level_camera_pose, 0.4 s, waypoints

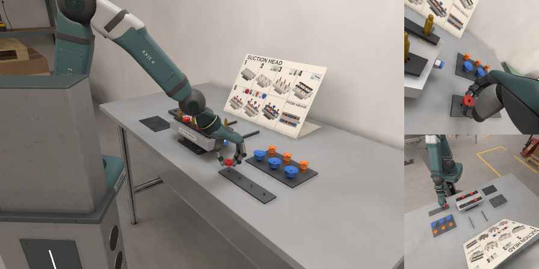R 82 466 783, 0 100 0, 99 0 12, 20, tips 15 28 124, 24 64 125, 6 62 125. Base. Camera 511, 0 43 90, 100 1 0
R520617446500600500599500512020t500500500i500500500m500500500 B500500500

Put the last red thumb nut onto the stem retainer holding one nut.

R517590477500600500592500539005t501512497i499495499m500495498
